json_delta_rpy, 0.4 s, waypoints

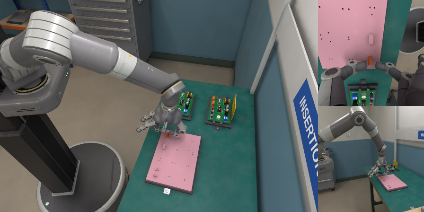R 588 -120 43, -5 2 -100, -93 35 6, 19, tips 0 -22 158, 30 124 157, 0 20 160, -30 125 157. Camera 539 -675 811, 2 69 -73, 100 -8 -4

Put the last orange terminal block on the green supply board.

{"arm": {"position": {"x": 0.8, "y": -0.5, "z": -19.0}, "thumb": {"thumb_x": 0.0, "thumb_y": -0.3, "thumb_z": -0.1}, "index": {"index_x": 0.0, "index_y": 0.3, "index_z": -0.3}, "middle": {"middle_x": 0.0, "middle_y": 0.3, "middle_z": 0.2}, "ring": {"ring_x": 0.0, "ring_y": -0.1, "ring_z": 0.7}}}
